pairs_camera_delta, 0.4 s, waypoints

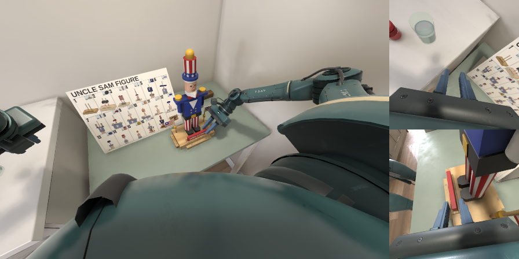R 57 0 653, -64 69 34, -47 -70 54, 23. L -442 39 341, -51 32 80, 46 -69 56, 25. Base. Head -29 52. Camera 575, 0 -62 -78

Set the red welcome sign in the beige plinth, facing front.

R: position x=+13 y=-16 z=-8 rotation rx=-0.1 ry=-0.3 rz=-0.4 | L: position x=+0 y=+0 z=+0 | base forward=+0 left=+0 turn_left=+0.0
